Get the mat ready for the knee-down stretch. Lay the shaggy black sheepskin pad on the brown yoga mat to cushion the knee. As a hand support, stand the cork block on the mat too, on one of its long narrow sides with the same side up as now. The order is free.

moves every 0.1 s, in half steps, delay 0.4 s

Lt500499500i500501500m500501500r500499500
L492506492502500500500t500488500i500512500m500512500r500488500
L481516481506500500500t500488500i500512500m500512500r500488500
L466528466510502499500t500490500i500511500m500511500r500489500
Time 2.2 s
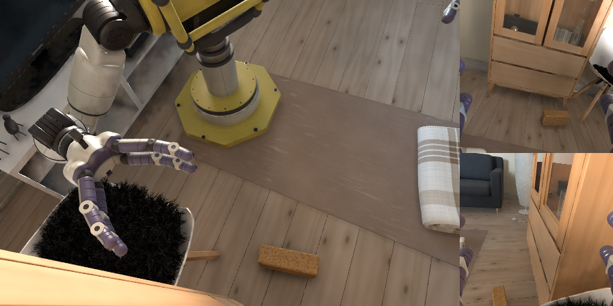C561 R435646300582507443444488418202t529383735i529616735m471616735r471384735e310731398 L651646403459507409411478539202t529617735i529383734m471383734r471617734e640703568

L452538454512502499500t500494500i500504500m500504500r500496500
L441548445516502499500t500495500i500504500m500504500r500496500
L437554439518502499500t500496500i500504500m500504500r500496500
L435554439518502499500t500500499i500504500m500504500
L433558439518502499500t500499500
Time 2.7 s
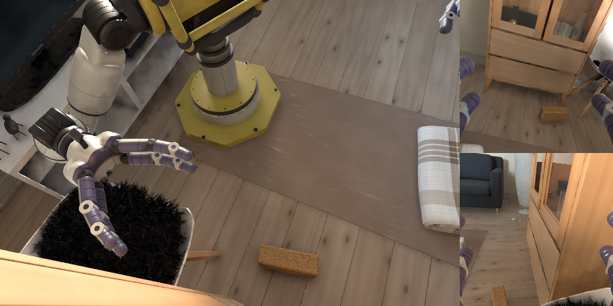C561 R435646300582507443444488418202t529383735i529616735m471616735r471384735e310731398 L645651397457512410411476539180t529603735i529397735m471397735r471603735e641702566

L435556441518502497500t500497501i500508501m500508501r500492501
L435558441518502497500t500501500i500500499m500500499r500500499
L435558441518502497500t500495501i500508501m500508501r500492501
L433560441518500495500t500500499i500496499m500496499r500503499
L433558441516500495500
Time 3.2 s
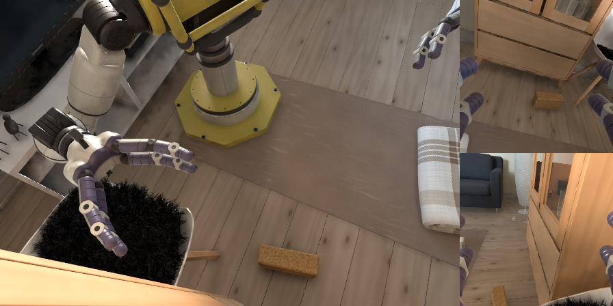C561 R435646300582507443444488418202t529383735i529616735m471616735r471384735e310731398 L628666381455526414412470537170t529598735i529402735m471402735r471598735e644700557

L435558443516500495500
L433562441516502495500t500501500
L431560442516500495500r500501500
L433562445516500495500
L435562445514500493500
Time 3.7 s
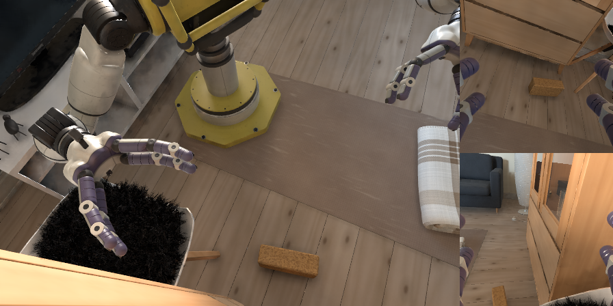C561 R435646300582507443444488418202t529383735i529616735m471616735r471384735e310731398 L610683366455541420412467534168t529597734i529403734m471403734r471596734e645700540

L435564445514498491500
L433562447514498491500
L431564448514498491500
L433566447512498491500
L431564448510498491500e462520430
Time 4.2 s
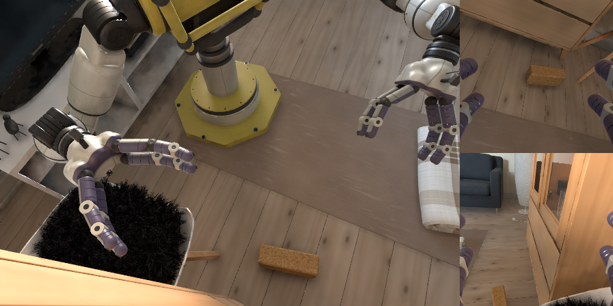C561 R435646300582507443444488418202t529383735i529616735m471616735r471384735e310731398 L592700351456553428411467530170t529598734i529402734m471402734r471598734e641702521

L433564449510498491500
L433566451510498491500
L431570452509498489500
L431570452507498490500
L433568451505498490500
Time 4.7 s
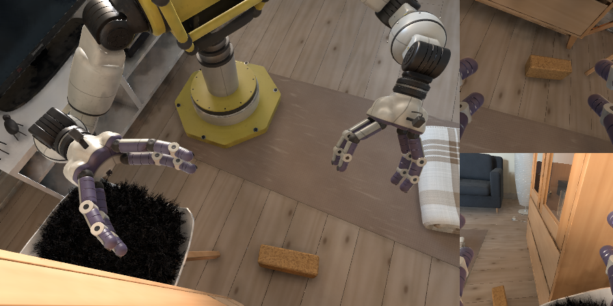C561 R435646300582507443444488418202t529383735i529616735m471616735r471384735e310731398 L574718337461564434408470526170t529598735i529402734m471402734r471598734e634705502

L436568455503498490500
L434570455503496488500
L434572455503496488500
L432574456501498488500e437526451
L434574459499498490500
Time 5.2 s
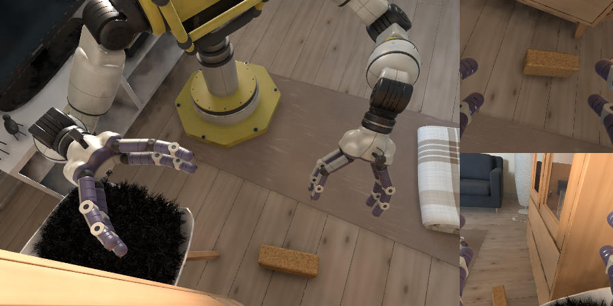C561 R435646300582507443444488418202t529383735i529616735m471616735r471384735e310731398 L556737324467572439406476523170t529598735i529402734m471402734r471598734e622709484

L434576459499498490500
L438572459497498488500
L434576459495498488500
L436576461495498488500
L436578461495500488500
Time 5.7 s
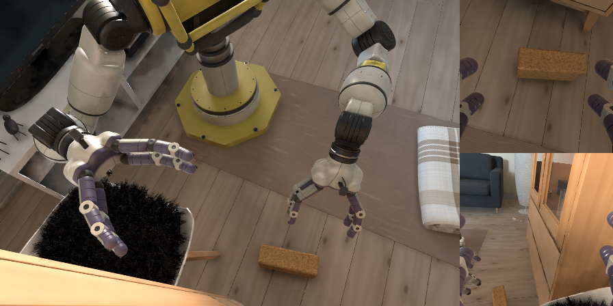C561 R435646300582507443444488418202t529383735i529616735m471616735r471384735e310731398 L538757313474577441404484522170t529598735i529402734m471402734r471598734e607714470

L440572463493500490500
L444570467494500492500e433526481
L455556474494500492500e443522489
L469538484494500494500
L484518493
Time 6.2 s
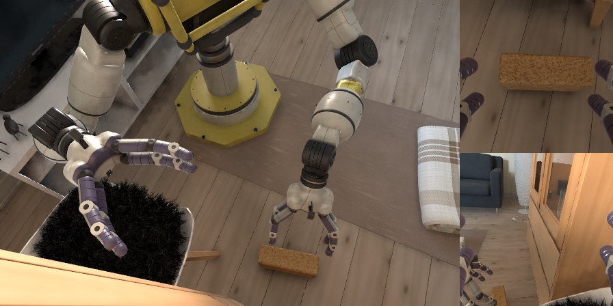C561 R435646300582507443444488418202t529383735i529616735m471616735r471384735e310731398 L522777301482578440403495522170t529598735i529402734m471402734r471598734e590717458

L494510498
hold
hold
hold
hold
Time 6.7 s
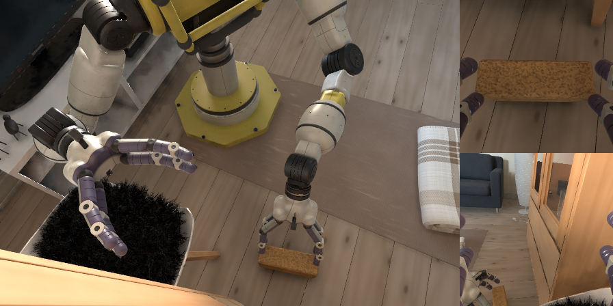C561 R435646300582507443444488418202t529383735i529616735m471616735r471384735e310731398 L513788296485577438403500523170t529598735i529402734m471402734r471598734e577720454

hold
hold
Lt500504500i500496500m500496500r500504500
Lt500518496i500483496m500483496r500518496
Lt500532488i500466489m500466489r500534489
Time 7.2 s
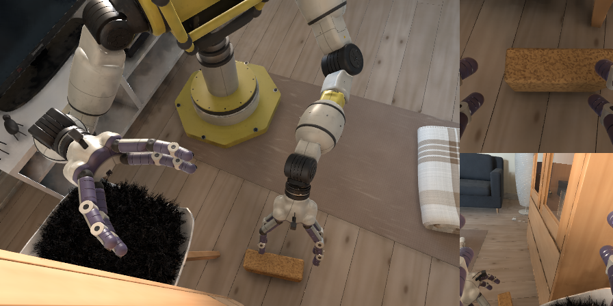C561 R435646300582507443444488418202t529383735i529616735m471616735r471384735e310731398 L513788296485577437403500523170t529598735i529402734m471402734r471598734e577721455

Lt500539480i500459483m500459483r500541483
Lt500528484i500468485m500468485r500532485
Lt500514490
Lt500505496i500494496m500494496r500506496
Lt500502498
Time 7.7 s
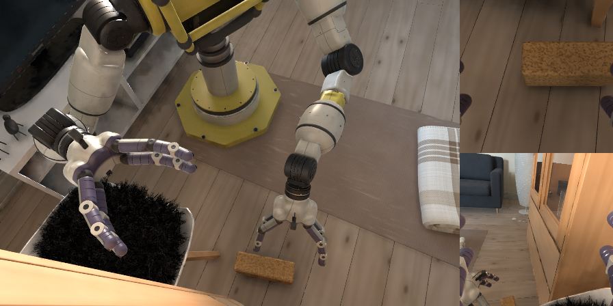C561 R435646300582507443444488418202t529383735i529616735m471616735r471384735e310731398 L513788296485577437403500523202t529625726i529376727m471376727r471624727e577721455

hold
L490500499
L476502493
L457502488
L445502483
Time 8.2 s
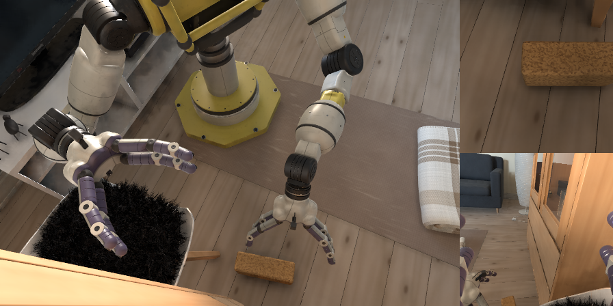C561 R435646300582507443444488418202t529383735i529616735m471616735r471384735e310731398 L513788296485577437403500523202t529647712i529352715m471352715r471648715e577721455

L431502482500500498500
L429502482e454480464
L435512479e460472462
L449528477e466466462
L471546475e466474470
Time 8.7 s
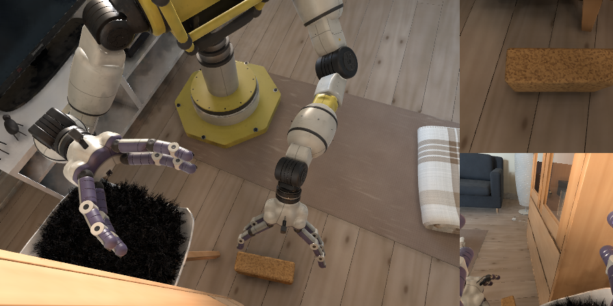C561 R435646300582507443444488418202t529383735i529616735m471616735r471384735e310731398 L503789293485577438403499523202t529647712i529352715m471352715r471648715e571720451

L487558477e461490482
L495562478498500500500e457498488
L497564480e461488482
L499550482e467484482
L501532488e475492489
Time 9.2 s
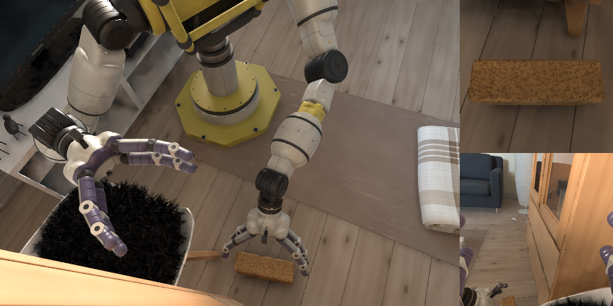C561 R435646300582507443444488418202t529383735i529616735m471616735r471384735e310731398 L489797287486577438403500522202t529647712i529352715m471352715r471648715e559713441

L500520496
hold
L502502500
hold
hold
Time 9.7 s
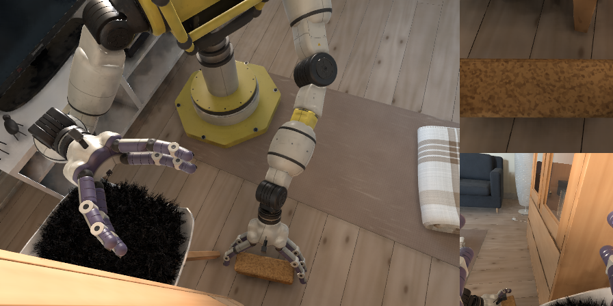C561 R435646300582507443444488418202t529383735i529616735m471616735r471384735e310731398 L488810282486577437403500523202t529647712i529352715m471352715r471648715e548710437

hold
Lt500492507i500508504m500508504r500491504
Lt500487511i500513508m500513508r500487508
Lt500488511i500513508m500513508r500488508
Lt500490508i500509506m500509506r500490507
Lt500490507i500513509m500513509r500486509
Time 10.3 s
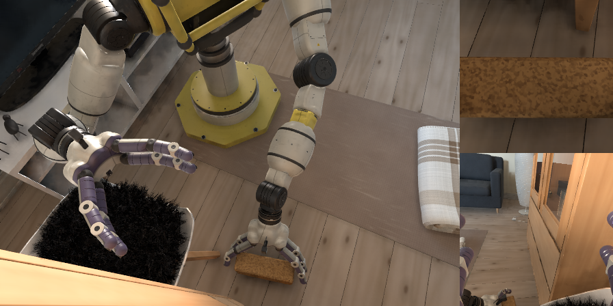C561 R435646300582507443444488418202t529383735i529616735m471616735r471384735e310731398 L488811282486576437403500522202t529646712i529352715m471352715r471648715e547711437

Lt500491507i500512509m500512509r500498501
Lt500503498i500501500m500502501r500497501
Lt500493501i500515505m500517506r500481507
Lt500480506i500530509m500532510r500465513
Lt500474508i500540511m500542512r500454514
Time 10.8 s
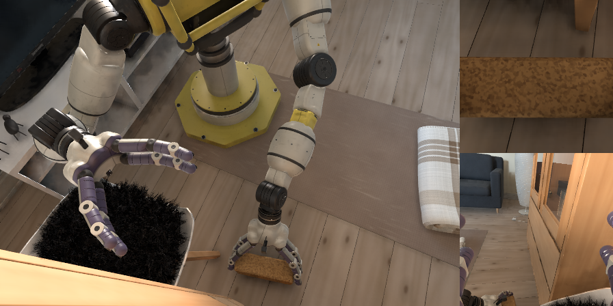C561 R435646300582507443444488418202t529383735i529616735m471616735r471384735e310731398 L488810282486576437403500522202t530629727i529369726m471368726r471632725e547711437

hold
Lm500536511
hold
Lt499477508
hold
L500498498
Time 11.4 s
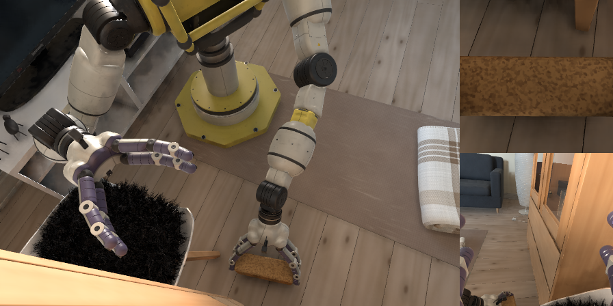C561 R435646300582507443444488418202t529383735i529616735m471616735r471384735e310731398 L488810282486577437403500523202t530625727i529377728m471376727r471627726e548711437

L500484498
L508466502500500500500
L535452516500502500500
L564452533500506500500
L582462544502508502500i500534510m500534510r500458513
L585470546502508504500
L589476549502508502500
L591482551502508502500
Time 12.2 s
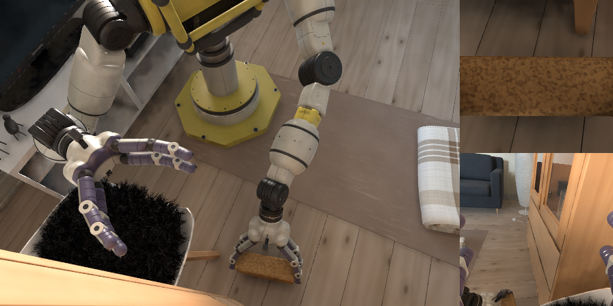C561 R435646301582507443444488418202t529383735i529616735m471616735r471384735e310731398 L491804283486576437403501522202t530625727i529377728m471376728r471627726e555710438

L591486551502508502500
L593488551502508504500
L589490551
L593492555502506502500
L589494557
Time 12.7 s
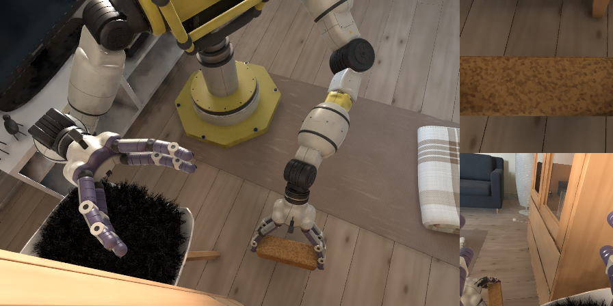C561 R435646300582507443444488418202t529383735i529616735m471616735r471384735e310731399 L514797296483576438404502528202t530625727i529377728m471377727r471627726e585711450

L591496557502504502500
L587496556502506502500
L589498557
L589498557502504502500
L585500558502504502500
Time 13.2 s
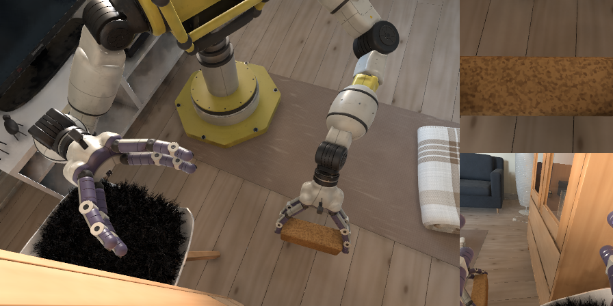C561 R435646300582507443444488418202t529383735i529616735m471616735r471384735e310731399 L538795311480576438405501532202t530625727i529377728m471377727r471627726e608709466

L589500559t499476508i500533510m500533510r500457513
L587502562502502502500
L589506561502502502500
L585510560
L583516560502502500500
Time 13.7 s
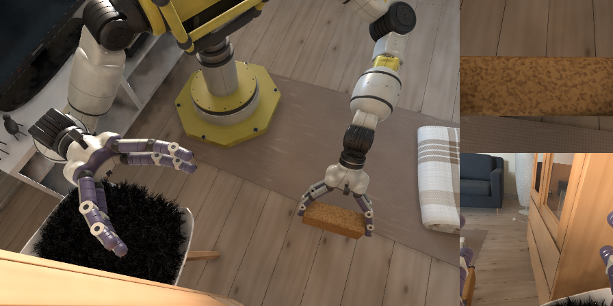C561 R435646300582507443444488418202t529383735i529616735m471616735r471384735e310731399 L562795326477576439407501536202t530625727i529377728m471377727r471627726e625705483

L577524556502502500500
L558532545
L542536532502502500500
L521534515
L510526505
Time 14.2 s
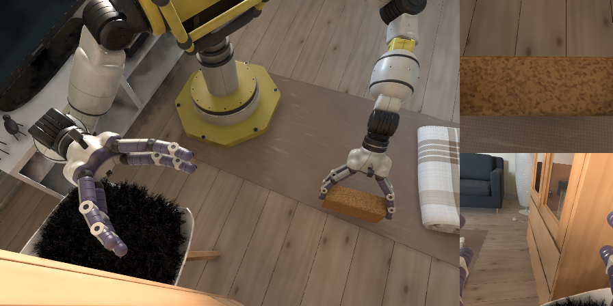C561 R435646300582507443444488418202t529383735i529616735m471616735r471384735e310731399 L585798342476576440407500537202t530625728i529376728m471376727r471626727e637700501

L500514502
hold
hold
hold
L500500500
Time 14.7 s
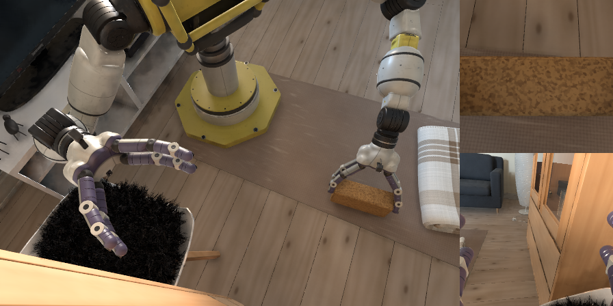C561 R435646300582507443444488418202t529383735i529616735m471616735r471384735e310731398 L594807350475577441408500539202t530625728i529376728m471376727r471626727e639701507

L500504500
L500508502
L500508502
L500498500
Lt499475508i501533510m501532511r501457513
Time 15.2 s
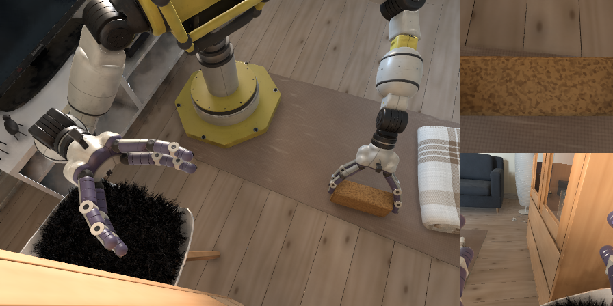C561 R435646300582507443444488418202t529383735i529616735m471616735r471384735e310731398 L594808350475577441408500538202t530625728i529376728m471376727r471626727e638701507

L500498500
hold
hold
hold
L500500500t499485505i500520507m500520507r500475509
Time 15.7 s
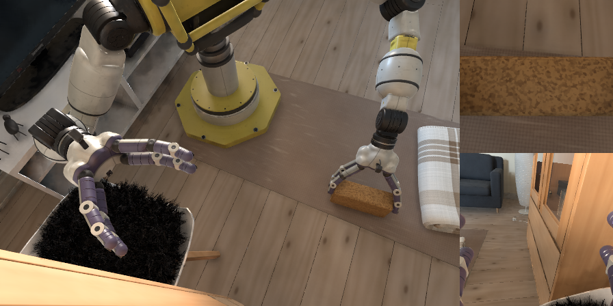C561 R435646300582507443444488418202t529383735i529616735m471616735r471384735e310731398 L594809350475577441408500538202t530624728i529376727m471376727r471626727e638702507

Lt500498501i500503502m500503502r500496502
Lt500502499i500499499m500499499r500501499
Lt500503497i500498498m500498498r500502498
Lt500502498
hold
L500496500t500512491i500487494m500487494r500512494
L500482502t500517487i500482491m500482492r500518491
L502464506i500484492m500485492
L507446514t500507495m500492496
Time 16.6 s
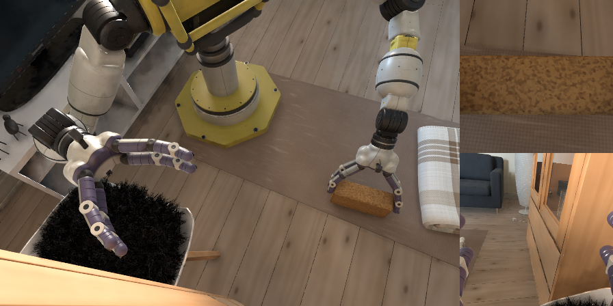C561 R435646300582507443444488418202t529383735i529616735m471616735r471384735e310731398 L594809350476577441408500538202t530628725i529372725m471372724r471629724e638701507

L509432522i500497498m500497498
L513420525t500501499i500498499m500498499r500501499
L511422527r500501499
L509428526
L509442520
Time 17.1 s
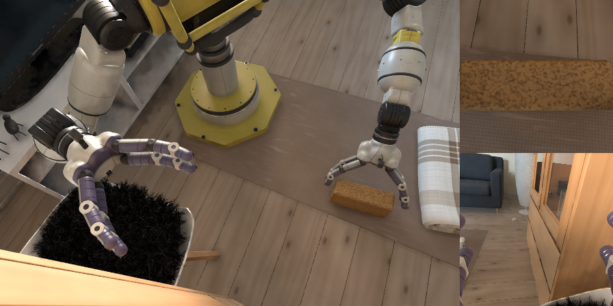C561 R435646300582507443444488418202t529383735i529616735m471616735r471384735e310731399 L595800352476577441407501538202t530646712i529353716m471353716r471647716e641699509

L507458514
L502476508
L502490504
L502496500
hold
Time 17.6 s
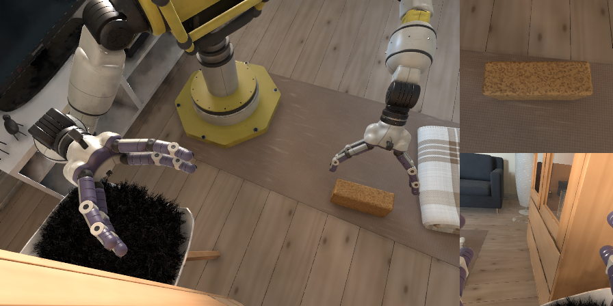C561 R435646300582507443444488418202t529383735i529616735m471616735r471384735e310731399 L598781358477577441407501538202t530646711i529352715m471352715r471647715e648690518

hold
R500498500 L500498500
R500490500e500492500 L500490500e498492502
R498480502e500484500 L500478498498500500500e494488504
R498470502e500474500 L502466496e490482507
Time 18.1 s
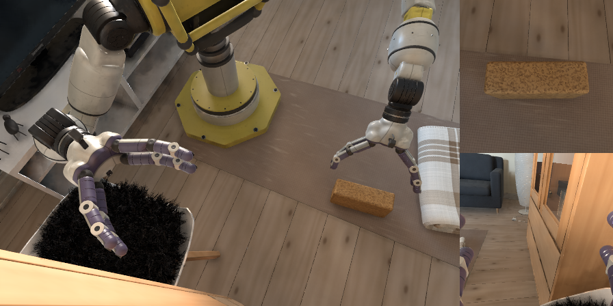C561 R435646300582507443444488418202t529383735i529616735m471616735r471384735e310731398 L598779359476577441408500538202t530646711i529352715m471352715r471647715e649688520

R500466500500500500500e498466500 L500466500e488476505
R500458500e498460498 L502458500e488468505
R498450502e500454494 L502448500e490464507
R500446502e499450490 L500446500e490462505
R500448500e500452492 L500450500e490460505
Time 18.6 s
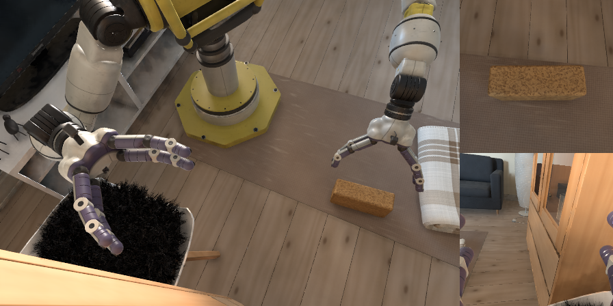C561 R435641301582506443444488418202t529383735i529616735m471616735r471384735e310728398 L598773358475576440408500539202t530646711i529352715m471352715r471647715e648685520

R500454500e500454498 L500456500e490458503
R500462500e500460504 L498462500e490460503
R500460500e502460504 L498460500e490460503
R500452500e500456498 L500454500e492458504
R500456500e500456498 L502456500e492458502
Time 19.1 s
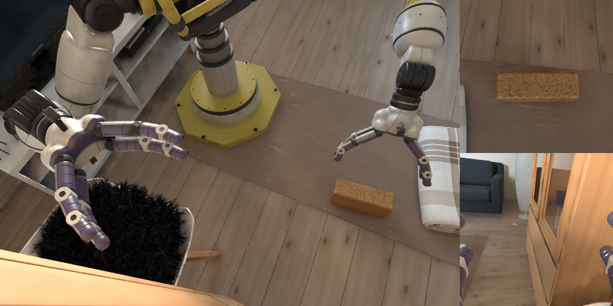C561 R435627301582506443444487418202t529383735i529616735m471616735r471384735e310715396 L599759358475576440408500538202t530646711i529352715m471352715r471647715e645675522

R500458500e500458500 L500458500e492460502
R500460500e500460504 L500460502e492460502
R500460500e500458502 L500458500e492460502
R500458500e500458500 L500458500e494460502
R500460500e500460502 L498460500e494460502
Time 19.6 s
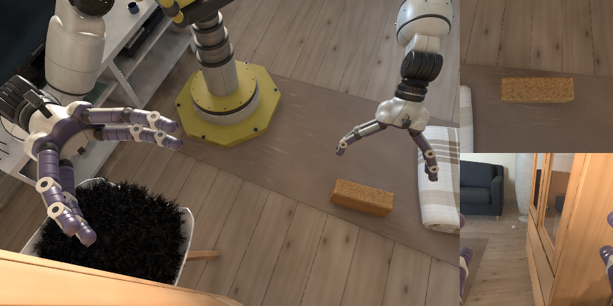C561 R435616301582506443444488418202t529383735i529616735m471616735r471384735e310704396 L598748358475577441408500539202t530646711i529352715m471352715r471647715e642664522

R500460500e500458502 L498462502e494460502
R500460500e500458502 L500460500e494462502
R500460500e500458500 L500458500e494462500
R500460498e502460500 L500462500e494462500
R500460498e502460502 L500464500e494462500
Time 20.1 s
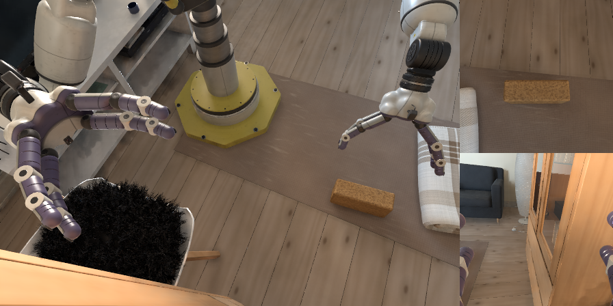C561 R435605301582506443444488418202t529383735i529616735m471616735r471384735e310692397 L598737358475576440408500538202t530646711i529352715m471352715r471647715e640653523

R500462500e500460502 L500464502e494462500
R500460500e500460502 L500460502e494462502
R500460500e500458500 L500458500e494462502
R500462500e500460500 L500462500e494466500
R500464500e502462502 L498464500e494466500
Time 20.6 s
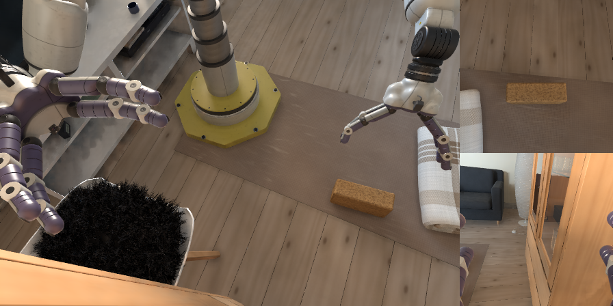C561 R435594300582506443444488418202t529383735i529616735m471616735r471384735e311681397 L598727359475577441408500539202t530646711i529352715m471352715r471647715e638643523

R500468502e502464506 L500468502e492468500
R500480500e501470512 L500478502e492474500
R500488500e500482508 L500488500e492484500
Re502494502 L500498500e496500500
hold
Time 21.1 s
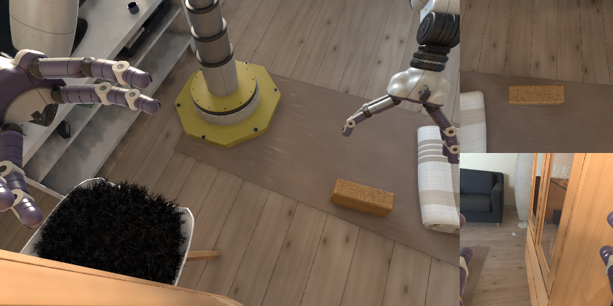C561 R435583301582506443444487418202t529383735i529616735m471616735r471384735e311671398 L598716359475576440408500538202t530646711i529352715m471352715r471647715e637633524

R500496500500500500500 L500498500500500500500
hold
hold
R502518492498502502500t500508500i500492500m500492500r500508500
R503540482496504504500t500512500i500488500m500488500r500512500
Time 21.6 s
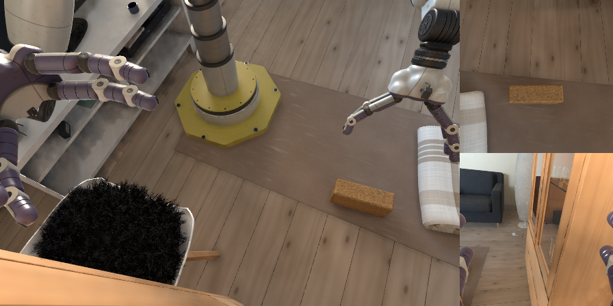C561 R435582301582507443444488418202t529383735i529616735m471616735r471384735e311667399 L598714359475577441408500538202t530646711i529352715m471352715r471647715e636630524

R507564472492508506500t500511500i500489500m500489500r500511500
R506584468491512511500t500508499i500490499m500490499r500511499
R508600468491516513500t500505500i500489500m500489500r500511500
R509604472491518515500t500505500i500489500m500489500r500511500
R511606477491520517500t500507500i500488500m500488500r500512500
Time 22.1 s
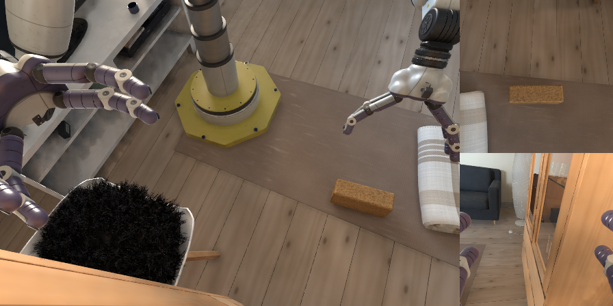C561 R436587298581508441443484420187t529394735i529606735m471606735r471394735e311668401 L598714359475577441408500539202t530646711i529352715m471352715r471647715e636630524

R509610483493524518500t500508500i500489500m500489500r500511500
R509608489493526520500t500508500i500489500m500489500r500511500
R510606495495528522500t500508500i500495500m500495500r500505500
R508604502497530524500t500509500i500496500m500496500r500504500
R507596510499530524500t500509500
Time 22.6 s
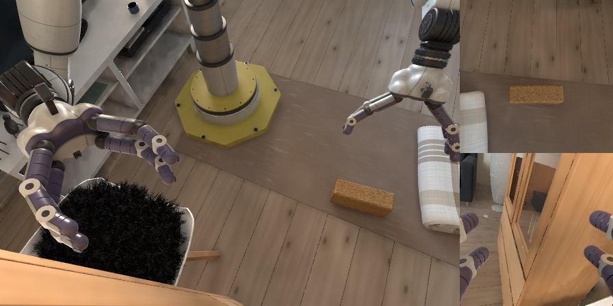C561 R438614289569511429435469431157t529405735i529588735m471588735r471412735e318678415 L598714359475577441408500538202t530646711i529352715m471352715r471647715e636630524

R505588516503530526500t500503500i500488500m500489500r500511500
R505578520505530526500t500501500i500499500m500499500r500501500
R503566526509528526500t500506500i500492500m500492500r500508500
R500562534511528527500t500502500i500505500m500504500r500495500e603516551
R496554538513526527500
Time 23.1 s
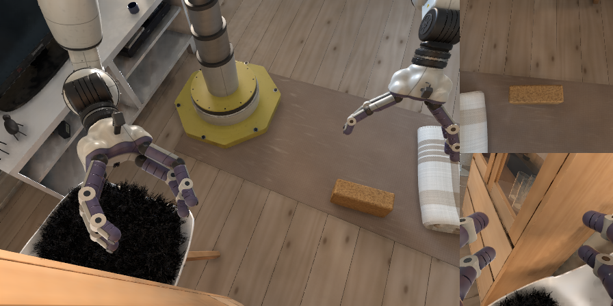C561 R439642288546520413428450451134t529419735i529579735m471579735r471421735e340693437 L598714359475577441408500538202t530646711i529352715m471352715r471647715e636630524

R492550544515526527500
R486542547519526525500
R483538553521524527500
R479536557521522527500e571500516
R473536559523522525500e563498515
